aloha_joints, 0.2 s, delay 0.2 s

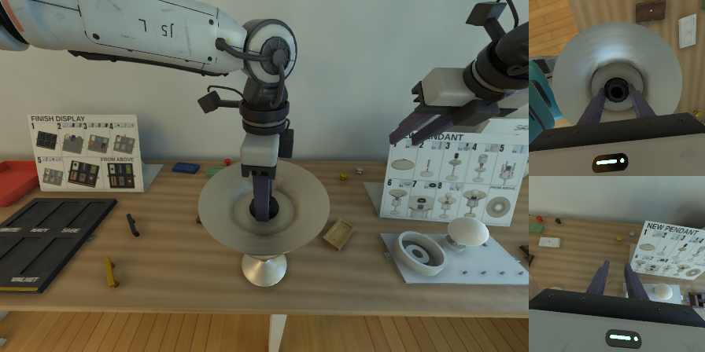R joints 118 63 -91 111 -98 87 53, 533 -311 343, 57 -5 -82, -10 -100 0, 36. L joints 127 9 -113 90 -52 77 152, 422 0 254, 0 0 -100, 99 -13 0, 53. Torso joints 400. Base. Head 0 39. Camera 156 0 541, 78 0 -63, 0 -100 0
[2.223, 0.153, -1.969, 1.563, -0.907, 1.350, 2.645, 0.42, 2.057, 1.091, -1.591, 1.929, -1.703, 1.510, 0.929, 0.28, 0.400, 0.000, 0.000, 0.000, 0.000, 0.681]

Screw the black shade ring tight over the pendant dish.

[2.179, 0.168, -1.922, 1.565, -0.958, 1.381, 2.371, 0.34, 2.056, 1.090, -1.591, 1.928, -1.703, 1.510, 0.929, 0.28, 0.400, 0.000, 0.000, 0.000, 0.000, 0.681]
